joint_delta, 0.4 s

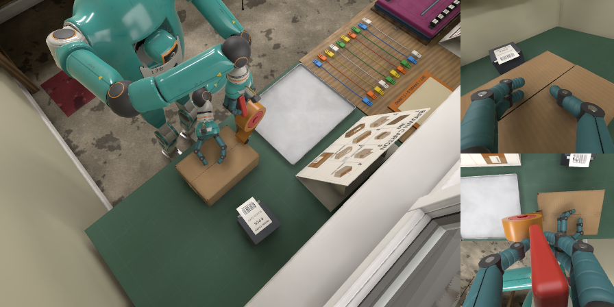R joints 106 31 -63 69 94 -101 158, 522 -7 339, 4 4 -100, -12 -99 -4, 16, tips 0 -17 145, 12 16 146, -12 17 147. L joints 61 20 -67 97 6 -52 137, 509 -152 122, 67 -56 -48, -70 -69 -17, 40, tips 0 29 145, 12 -28 146, -12 -29 146. Torso joints 477. Base. Camera 818 -377 1096, -26 27 -93, 76 65 -2

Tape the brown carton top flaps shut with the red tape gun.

R465560533565511530502485t500518491i500487495m500487495 L501495492484499494495504t500504501i500500500m500500500 B500500500
